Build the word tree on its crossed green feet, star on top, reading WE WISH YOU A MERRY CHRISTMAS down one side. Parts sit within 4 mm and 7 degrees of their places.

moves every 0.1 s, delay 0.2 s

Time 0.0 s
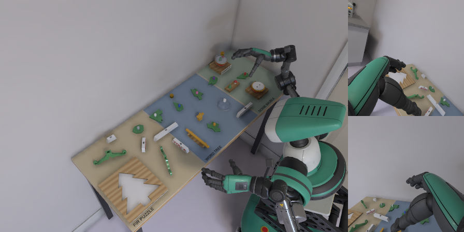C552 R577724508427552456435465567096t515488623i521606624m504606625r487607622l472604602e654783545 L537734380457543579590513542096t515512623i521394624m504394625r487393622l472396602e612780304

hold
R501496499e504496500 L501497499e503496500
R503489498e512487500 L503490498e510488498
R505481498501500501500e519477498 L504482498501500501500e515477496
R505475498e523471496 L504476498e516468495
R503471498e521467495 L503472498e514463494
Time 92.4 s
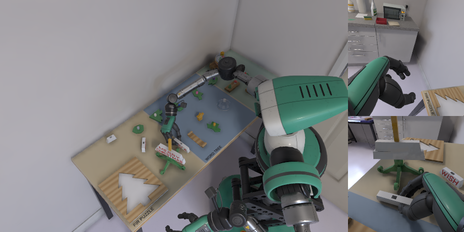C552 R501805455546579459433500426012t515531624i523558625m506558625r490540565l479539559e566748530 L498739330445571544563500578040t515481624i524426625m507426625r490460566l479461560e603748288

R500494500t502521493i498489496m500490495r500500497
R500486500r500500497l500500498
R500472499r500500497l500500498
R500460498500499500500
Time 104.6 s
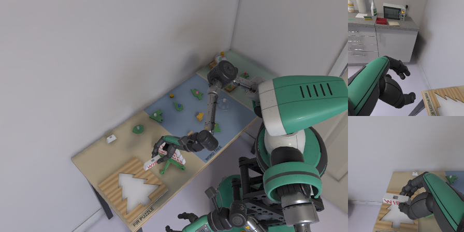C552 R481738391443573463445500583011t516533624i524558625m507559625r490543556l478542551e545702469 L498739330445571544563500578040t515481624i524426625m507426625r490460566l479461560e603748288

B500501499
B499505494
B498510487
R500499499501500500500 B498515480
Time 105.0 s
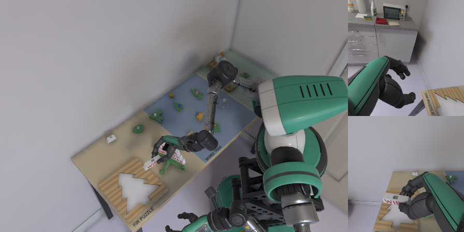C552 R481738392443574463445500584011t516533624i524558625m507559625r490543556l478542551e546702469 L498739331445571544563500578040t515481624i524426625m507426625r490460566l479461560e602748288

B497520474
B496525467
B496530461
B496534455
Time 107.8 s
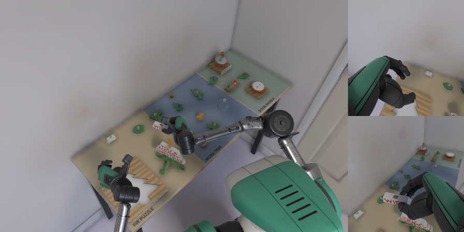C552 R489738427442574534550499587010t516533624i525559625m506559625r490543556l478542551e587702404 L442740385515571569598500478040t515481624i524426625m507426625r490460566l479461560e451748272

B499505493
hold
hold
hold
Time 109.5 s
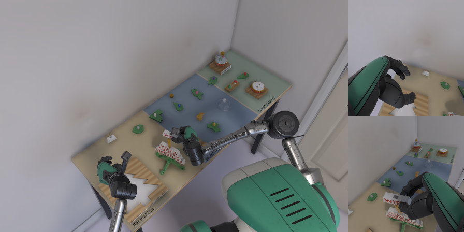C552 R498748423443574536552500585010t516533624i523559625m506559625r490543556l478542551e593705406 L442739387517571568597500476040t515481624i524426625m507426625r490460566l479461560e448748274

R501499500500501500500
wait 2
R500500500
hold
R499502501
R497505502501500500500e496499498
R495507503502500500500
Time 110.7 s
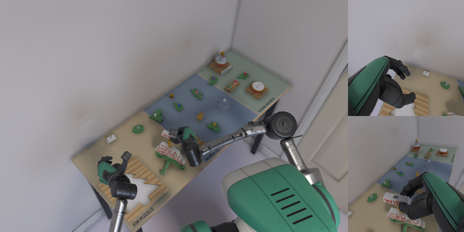C552 R496751424444573538554498584010t516533624i523559625m506559625r490543556l478542551e590705405 L441740387517571568597500476040t515481624i524426625m507426625r490460566l479461560e448748274

R501508500
R501510500
R500513500
R500519500
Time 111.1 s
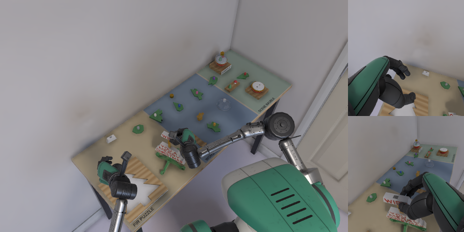C552 R496754425443573538554497584010t516533624i523559625m506559625r490543556l478542551e590707406 L442739387517571568597500476040t515481624i524426625m507426625r490460566l479461560e448748274

R501527500e498521509
R502528500500499500500e499524510
R502522500e501520508
R501514500e500514505
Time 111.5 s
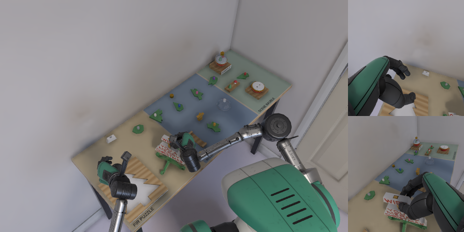C552 R496764424443573538553497585010t516533624i523559625m506559625r490543556l478542551e589714409 L441739387517571568597500476040t515481624i524426625m507426625r490460566l479461560e448748274

R500508500500500501500e501511504
R500506500e500509503
hold
hold
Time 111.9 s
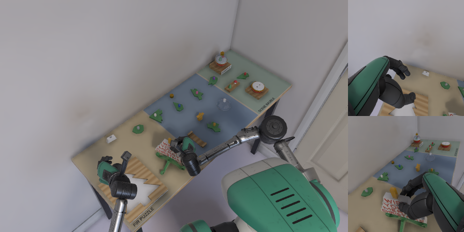C552 R497770425443573538553498585010t516533624i523559625m506559625r490543556l478542551e589719411 L442739387517571568597500476040t515481624i524426625m507426625r490460566l479461560e448748274

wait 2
Rt500510497i499494498m500496498
Rt499500500i500499500m500499500
Rt500499500i500501500m500501500e500504501
R501500500501500501500t500499500i500502500m500502500e502508503
Rt500499500i500503500m500503500e502508503
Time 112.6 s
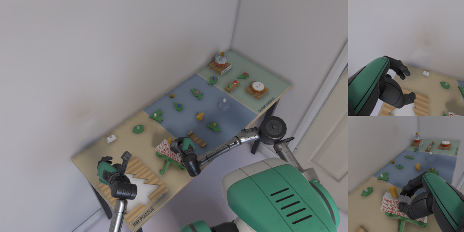C552 R497770425443573538553498585013t516531624i524559626m507559625r490543556l478542551e589720411 L442739387517571568597500476040t515481624i524426625m507426625r490460566l479461560e448748274

R501500499t500498500i500503500m500503500e502508503
R503496498t500492500i500509500m500508500r500498504l501498502
R506491495499500499500t500489500i500512500m500512500l500499503
R512482491r500498507l500498506
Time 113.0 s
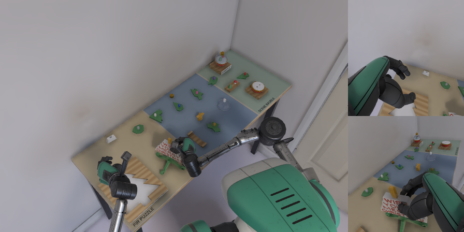C552 R497770424442572538553497585018t515529624i524563625m507563625r490543556l478542551e590723412 L442740387517571568597500476040t515481624i524426625m507426625r490460566l479461560e448748274

R517475488r500500504
R515464492500498500500r500500504l500500503
R509456498499496499500l501500502e516480499
R503452507499494499500r500500502e517478497
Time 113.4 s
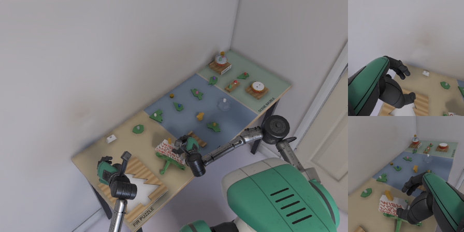C552 R502762421442573537552498585039t515520624i524574626m507574625r490541563l478539557e595718413 L442739387517571568597500476040t515481624i524426625m507426625r490460566l479461560e448748274

R498453515499491499500e517483498
R494458524498488498500r500499501l500500501e519489500
R492463531498486497500r500499501
R489473537498485497500
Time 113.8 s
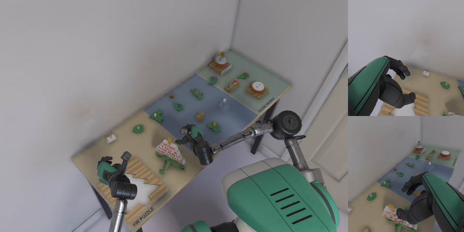C552 R503742424440574530543498590040t515519624i524574626m507574625r490541565l479539559e602711412 L441739387517571568597500476040t515481624i524426625m507426625r490460566l479461560e448748274

R486481541499484498500
R485492541499483498500
R486500539499483498500e501511505
R489508530499486498500e499511504
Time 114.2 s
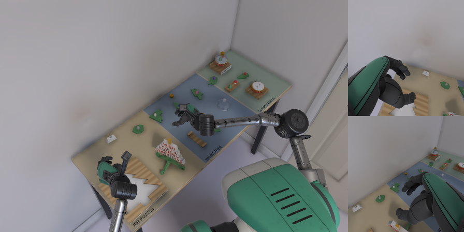C552 R497732439438578514522500598040t515519624i524574626m507574625r490540566l478539559e605713413 L442739387517571568597500476040t515481624i524426625m507426625r490460566l479461560e448748274

R493512519500491499500e499509503
R496511508500495499500
R499503502
hold
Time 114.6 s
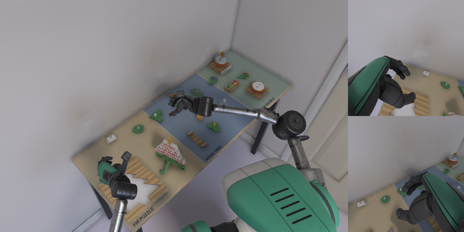C552 R493735450439579502504501600040t515519624i524574626m507574625r490540566l478539559e605717415 L442740387517571568597500476040t515481624i524426625m507426625r490460566l479461560e448748274

hold
hold
B503499503
B509497510
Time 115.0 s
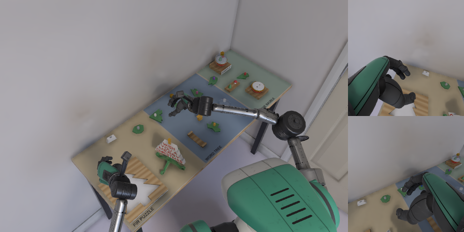C552 R493735450439580501503500600040t515519624i524574626m507574625r490540566l478539559e605717415 L442739387517571568597500476040t515481624i524426625m507426625r490460566l479461560e448748274

R500500501 B516495517
B522493524
B527492529
B532491535
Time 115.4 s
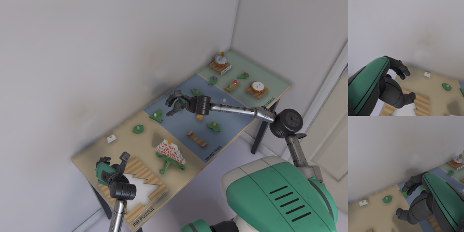C552 R488735451439579500500500600040t515519624i524574626m507574625r490540566l478539559e600717422 L439739387515571569598500479040t515481624i524426625m507426625r490460566l479461560e449748275

B535490538
B538489541
B539489543
B540489544
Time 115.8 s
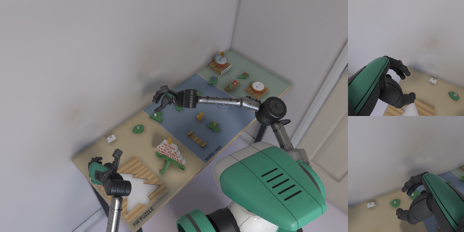C552 R472735457440580493489500599040t515519624i524574626m507574625r490540566l478539559e586717440 L430739387507571570599500489040t515481624i524426625m507426625r490460566l479461560e452748277

B539490542
B537490540
B533491537
B529491533
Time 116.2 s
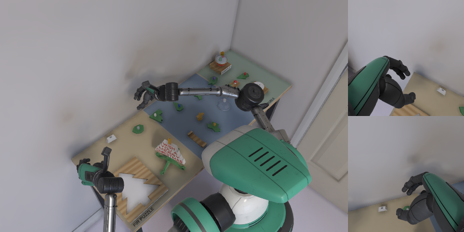C552 R452735460441580486477501597040t515519624i524574626m507574625r490540566l478539559e567717457 L419739386499571570600500502040t515481624i524426625m507426625r490460566l479461560e454748279

B525493527
B519494521
B513496514
B506498507
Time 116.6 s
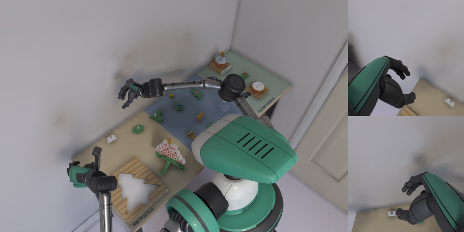C552 R437735461443580480468501595040t515519624i524574626m507574625r490540566l478539559e554717467 L411739384492571570599500511040t515481624i524426625m507426625r490460566l479461560e456748281

hold
hold
hold
hold
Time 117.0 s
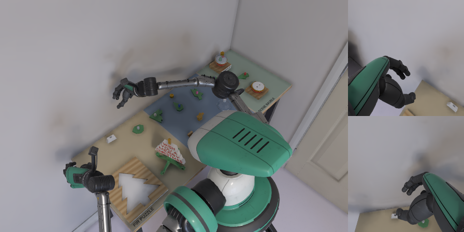C552 R434735461443580479466501594040t515519624i524574626m507574625r490540566l478539559e552717469 L409739383491571570599500513040t515481624i524426625m507426625r490460566l479461560e456748281

hold
hold
hold
R510503491
